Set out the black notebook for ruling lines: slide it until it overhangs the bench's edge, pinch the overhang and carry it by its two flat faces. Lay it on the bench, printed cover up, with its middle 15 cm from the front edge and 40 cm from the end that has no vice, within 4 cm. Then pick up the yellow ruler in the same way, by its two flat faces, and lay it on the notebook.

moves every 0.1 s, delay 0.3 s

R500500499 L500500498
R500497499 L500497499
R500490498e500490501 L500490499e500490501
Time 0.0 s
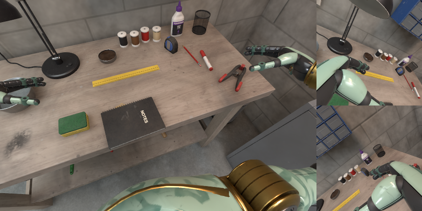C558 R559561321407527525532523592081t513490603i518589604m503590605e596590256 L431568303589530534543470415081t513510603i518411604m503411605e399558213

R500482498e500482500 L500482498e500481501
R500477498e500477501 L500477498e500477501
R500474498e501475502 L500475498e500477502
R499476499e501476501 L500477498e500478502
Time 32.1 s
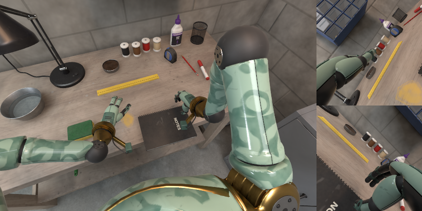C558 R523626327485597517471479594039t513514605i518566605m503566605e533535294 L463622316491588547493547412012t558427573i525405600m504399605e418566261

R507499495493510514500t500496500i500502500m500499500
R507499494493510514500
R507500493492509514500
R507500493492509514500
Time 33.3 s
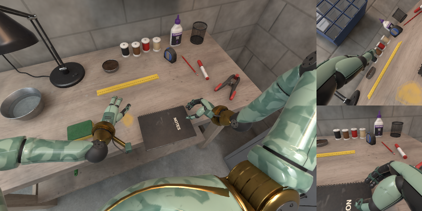C558 R531625320430571506520512597033t513516604i518563605m503562605e570541290 L463622316491588547493547412012t558427573i525405600m504399605e418566261

R507501488490509513500
R507501488490509512500
R508502487489509512500e508505493
R507502486489509512500e503503498
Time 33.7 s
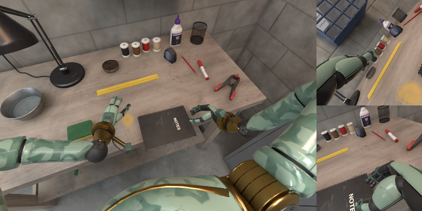C558 R534626315418556507530532590033t513516604i518563605m503562605e580545285 L463622316491588547493547412012t558427573i525405600m504399605e418567261

R507502486489509512500e500502501
R507502485489509512500e499502503
R506502485489509512500e501503501
R505503484488509512500
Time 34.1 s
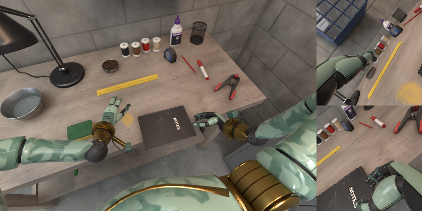C558 R537626310410541512534552579033t513516604i518563605m503562605e584546282 L462622317491588547493547412012t558427573i525405600m504399605e418567261

R504505482488509511500
R503506482488509511500
R501508482488509511500
R500509482487509510500
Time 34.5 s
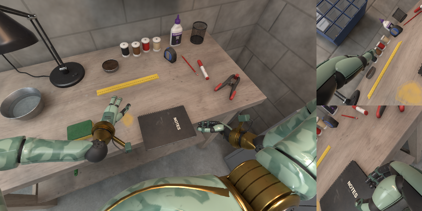C558 R540627304405526519532571563033t513516604i518563605m503562605e584548282 L462622316491588547493547412012t558427573i525405600m504399605e418566261

R499509484487509510500
R498509487487509510500
R498509489487509510500
R497510491487509510500
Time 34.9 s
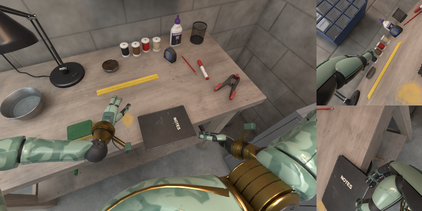C558 R541630297405515529527586543033t513516604i518563605m503562605e587553281 L462622317491588547493547412012t558427573i525405600m504399605e417566261

R496512495487509510500
R497514498486509509500
R497515500487508508500
R496514501488507507500
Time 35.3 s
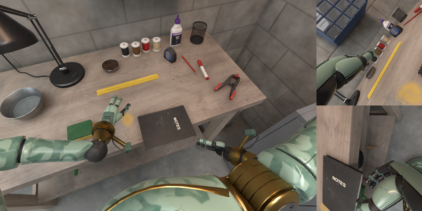C558 R540634294409506540516596522033t513516604i518563605m503562605e590559279 L462622317491588547493547412012t558427573i525405600m504399605e418566261

R497511500491506505500
R498507499494504503500
R499503499
hold
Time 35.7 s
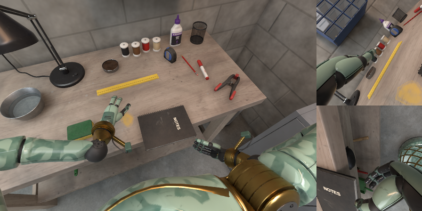C558 R539641295414504550505600502033t513516604i518563605m503562605e593565276 L462622317491588547493547412012t558427573i525405600m504399605e417566261

hold
R493499502
R487499506
R482500509
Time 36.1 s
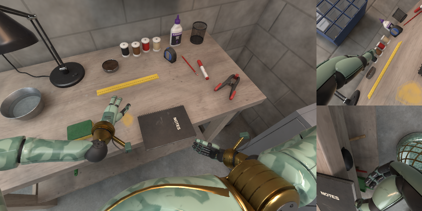C558 R539642295415504552503600498033t513516604i518563605m503562605e594567275 L462622317491588547493547412012t558427573i525405600m504399605e417566261

R479500511t500503500i500497500m500496500
R479500511t500504500i500496500
R481499510m500495500
R485499507t500501500m500499500
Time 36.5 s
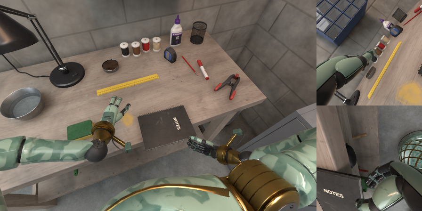C558 R533642299415504552503600498033t513516604i518563605m503562605e595570273 L462622317491588547493547412012t558427573i525405600m504399605e418566261

R490499504t500509498i500495499m500498499
R495499501t500501500i500498500m500499500
Rt501509498i500494499m500496499
Rt502522492i499486495m500491497
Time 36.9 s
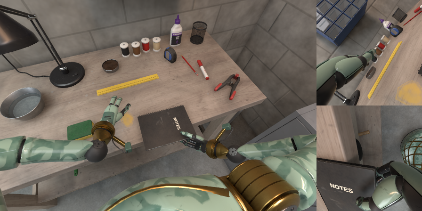C558 R526642303415504552503600498026t513520604i518559605m503557605e596577269 L462622317491588547493547412012t558427573i525405600m504399605e418566261

Rt500501500i500499500m500499500
Rt500508498i500494499m500497500
Rt503522490i500484494m501493498
Rt504530483i499479490m501489495
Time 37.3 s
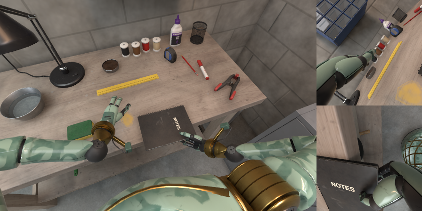C558 R524642303415504552504600498009t514531602i517552603m503552603e596578269 L462622317491588547493547412012t558427573i525405600m504399605e418566261

R500499499500500501500
R500495501501500502500t504531482i498477489m500488495
R500488502502500503500
R499480504504500505500
R498475505504500506500
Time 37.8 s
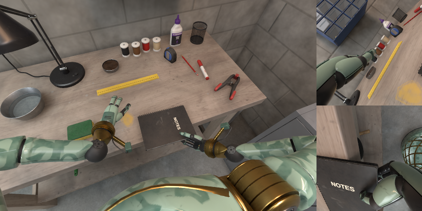C558 R525642303415504552503600498007t514532602i519551604m504552604e596578269 L463622317491588547493547412012t558427573i525405600m504399605e418566262

R497477504503500506500
R497483502503500504500t504533480m501491496
R498491500502500503500
hold
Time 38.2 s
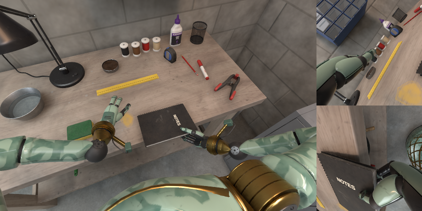C558 R524634305415496552497600502007t514530603i516550604m503550603e594570273 L462622317491588547493547412012t558427573i525405600m504399605e417566261

hold
R500499498501500500500
hold
hold
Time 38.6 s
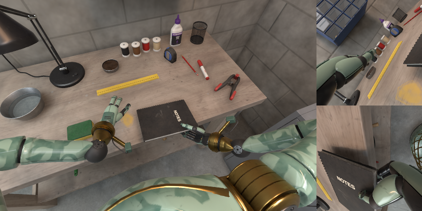C558 R524629306415492552493600504007t515530603i516550604m504550603e594567275 L463622316491588547493547412012t558427573i525405600m504399605e418566261

hold
R499499499501500501500
R499498502
R498497508502501499500t502533480
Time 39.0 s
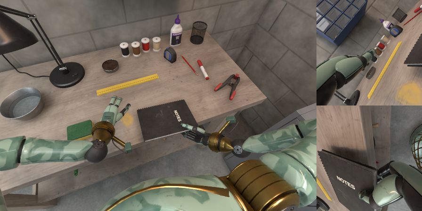C558 R524629306415492552493600504007t515530603i517550604m504550604e593566275 L462622316491588547493547412012t558427573i525405600m504399605e418566261

R498497517505502496500
R499496528506504493500
R502494534506504492500
R508493535504503493500
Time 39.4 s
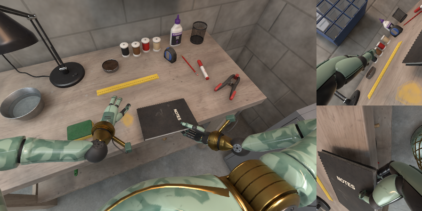C558 R524629308415492552494600505007t515530603i517550604m504550603e594567275 L462622316491588547493547412012t558427573i525405600m504399605e418566261

R515493534502502495500
R521493532500501496500
R523496527498501496500
R520501522497501496500
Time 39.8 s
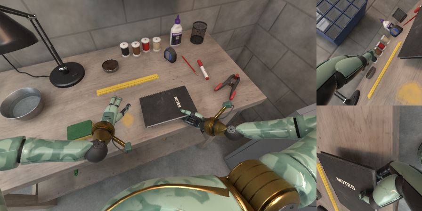C558 R526628323417498556506599512007t514530603i517550604m504550604e593568276 L462622316491588547493547412012t558427573i525405600m504399605e418566261

R514506516495501496500 L499500499500499500500
R508510510494501496500 L497501502
R503510506494500497500 L495503506499499500500
R501507503496500498500 L493504509499498501500
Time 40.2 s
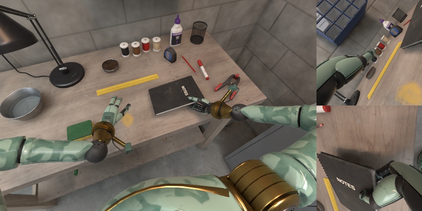C559 R535627336417506556513599509007t514530603i517550604m504550604e593566276 L462622316491588547493547412012t558427573i525405600m504399605e417566261

R500504500496501497500t500518492i500488495m500496498 L492505513499498501500
R500501498495501495500t500499500i500499500m500499500 L490506516498498501500
R499500498493501494500t500498500i500501500m500501500 L488507520498497501500
R499501498491501492500t500496500i500501499m500502499 L487509523497496500500
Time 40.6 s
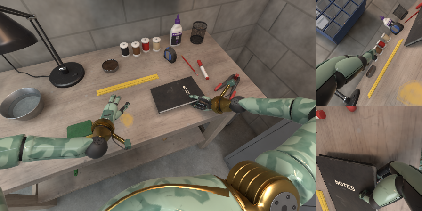C559 R537632341418514555517599500006t514531603i516551604m504550604e590566281 L461623319490588546494546411012t558427573i525405600m504399605e418566261

R499501498489501490500t499496500i500502499m500504499 L486510524497496500500
R499500499488501489500t499491501i500506500m500507500 L486509525497497501500
R499500498488501487500t499492501i501507500m500508501 L486509524497497501500e513509509
R499500498489501486500t499494501i502507500m500507501 L487509523498496501500e514513509
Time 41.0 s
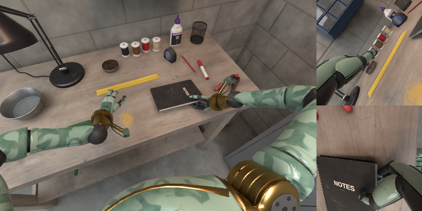C558 R537634341421528554526596489011t515529603i516554605m503552604e584559287 L456626329486590542498542409012t558427573i525405600m504399605e421567264

R499500498490501486500t499497501i502505501m500505501 L488511521498496501500
R500500497491501486500m500504501 L489512519498497501500
R504500495493500489500 L491512515498498500500
R511500492m500503501 L494511510499498500500
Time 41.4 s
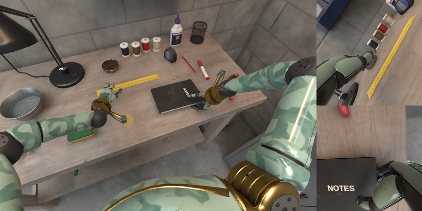C559 R537635341429552548543586471028t514521604i517562604m503560604e570548294 L450631340483592536503537407012t558427573i525405600m504399605e426570266

R515500488499500498500i500498500m500502501 L496510505
R517500486i500497500m500501501 L498509502
R516499487500500500500i500496500 L499507500500500500500
R515498488501500502500i499495500 L499506498
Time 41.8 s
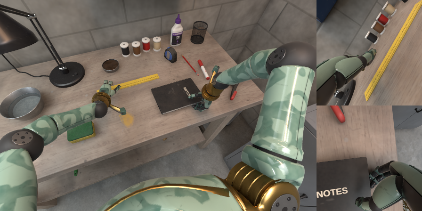C559 R539636339438566542555575463033t513519604i518566606m503562605e562544296 L447636347481593533506534406012t558427573i525405600m504399605e433574269

R514493489503500505500m500499500 L499504497
R513486490507500510500m500497499
R510484491509500512500
R507486492508500511500
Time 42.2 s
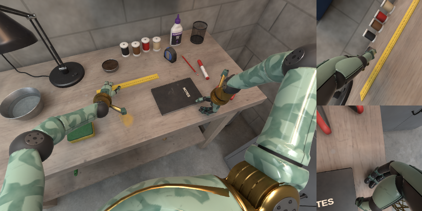C559 R546636335438566543555575463031t513519604i518563606m503563606e567543293 L446639349481593532506534406012t558427573i525405600m504399605e434577270

R503491495505499508500m500499500
R500496497
hold
hold
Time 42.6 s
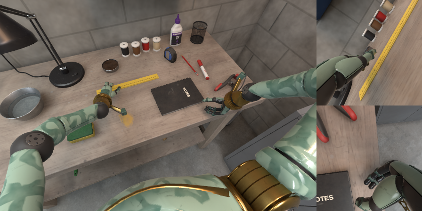C559 R552629331429550550541587472028t513519605i517560606m503560605e582544282 L446640349481593532506534406012t558427573i525405600m504399605e434578270

hold
hold
hold
R501499497 L500498496
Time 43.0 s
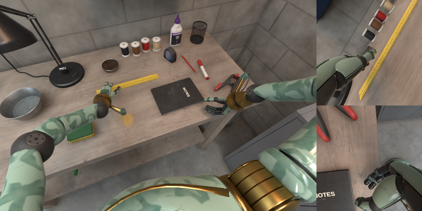C559 R552628331427547550539588474028t513519605i517560606m503560605e584545280 L445640349481593532507534406012t558427573i525405600m504399605e434578270

hold
R500499497
hold
R499499498
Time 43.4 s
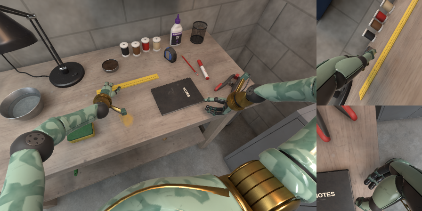C559 R552628331427547550539588474028t513519605i517560606m503560605e584545280 L446640349481593532506534406012t558427573i525405600m504399605e434577270

hold
L500503497
L499508497
L499511498
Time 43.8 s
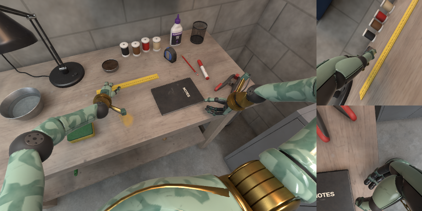C559 R552628330427547550539588474028t513519605i517560606m503560605e584544279 L446640349481593532506534406012t558427573i525405600m504399605e434577270

L499513498
L498511497
L496506496
L486502493
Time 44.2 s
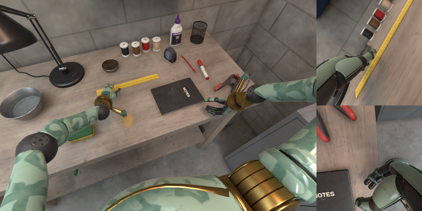C559 R552628331427547550539588474028t513519605i517560606m503560605e584544280 L446644349481593532507534406012t558427573i525405600m504399605e435580270

L475502489
L468502487i500502501m500502501
L464501486m500503501
L467501487i500503501
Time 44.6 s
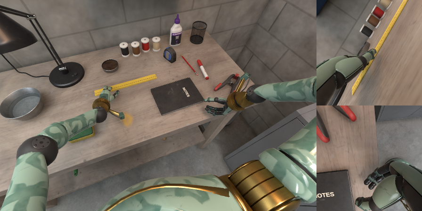C558 R552628331427547550539588474028t513519605i517560606m503560605e583544280 L443646349481592533506534406014t558427573i525404599m505397605e434582269

L472501489
L478501491i500503501m500503501
L483500492m500503501
L490494494e495496497
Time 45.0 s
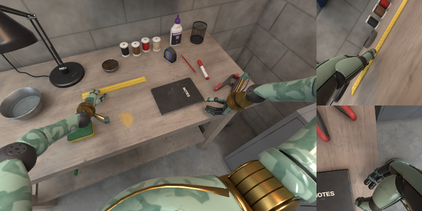C558 R552628331427547550539588474028t513519605i517560606m503560605e584544280 L428646344481592533506535407013t558427573i525404599m505398605e425581265

L497488497i499503501m500503501e497492499
L509487502i500501500m500501501e504491504
L521488506500501500500i500499500m500499500
L533492510
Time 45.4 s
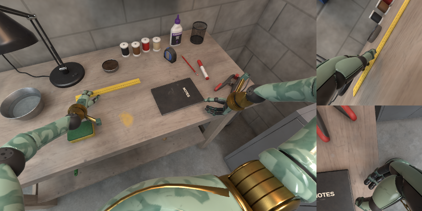C558 R552628331427547550539588474028t513519605i517560606m503560605e584545280 L422645342481593533506535406011t558427573i525406600m505400605e420580262

L541497513500502500500m500499499
L543498514
L541498513500502500500m500499500
L533499510
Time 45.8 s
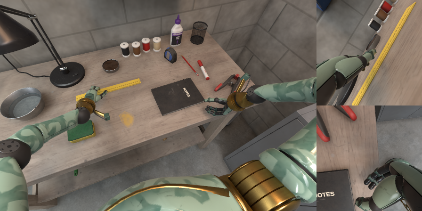C558 R552629331427547550539588474028t513519605i517560606m503560605e585545280 L434641346481593533505534406011t558427573i525406600m505400606e425577265

L523499507
L512499502501501500500
hold
hold
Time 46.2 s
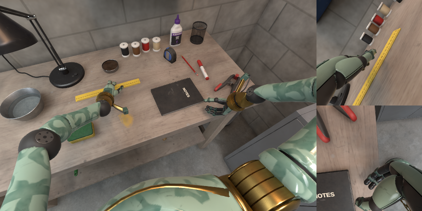C559 R552629330427547550539588474028t513519605i517560606m503560605e584545279 L449641352482593532503534406012t558427573i525406600m505399605e437578271

hold
hold
hold
L499500497
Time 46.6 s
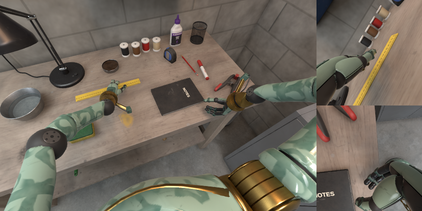C559 R552628330427547550539588474028t513519605i517560606m503560605e584545280 L452640353482593533502534406012t558427573i525406600m505399606e440578272

hold
L498500497
hold
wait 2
L499504496
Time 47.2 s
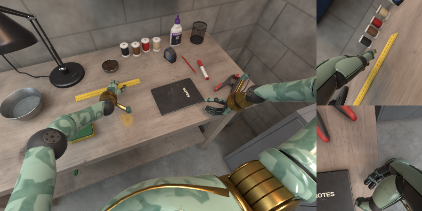C559 R552629330427547550539588474028t513519605i517560606m503560605e584545280 L451641353482593533502534406012t558427573i525406600m505399606e440579272

L499509496
L499512496
L499512496
L499509495
L499505493500502500500
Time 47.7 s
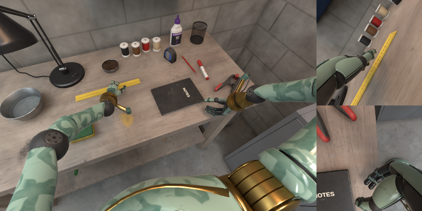C559 R552629330427547550539588474028t513519605i517560606m503560605e584545280 L451642353482592533502534406012t558427573i525406600m505399606e441580272

L499503488499508500500
L499502483499513500500
L499502480499516500500m500503501e473499491
R499499498t500501500i500499500 L500502477499518500500i500503501
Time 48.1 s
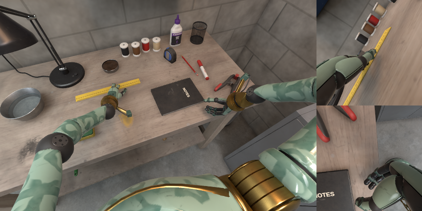C558 R552629331427547550539588474028t513519605i517560606m503560605e584545280 L451647352482592534501535406014t558427573i525404599m505397605e441584271

R499499495m500499500 L501502472498518500500m500504501
R499500492501499501500 L503501466497517501500i500504501m501504501
R499501488502498503500 L504501462496517501500
R499502483502497504500 L503500460496517501500i501505502
